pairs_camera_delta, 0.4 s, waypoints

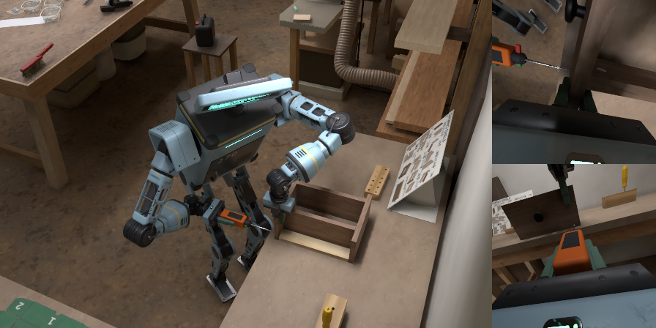R -47 227 2007, 90 25 -37, -44 63 -64, 42. L 128 216 1884, 5 74 67, 91 25 -34, 18. Base. Camera 2312, -5 -73 -68

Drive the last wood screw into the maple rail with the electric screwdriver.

R: position x=+12 y=+3 z=-5 rotation rx=+0.1 ry=+0.0 rz=+0.0 grip=-10 | L: position x=+0 y=+0 z=+0 rotation rx=-0.1 ry=+0.2 rz=-0.3 grip=-18 | base forward=+0 left=+0 turn_left=+0.0
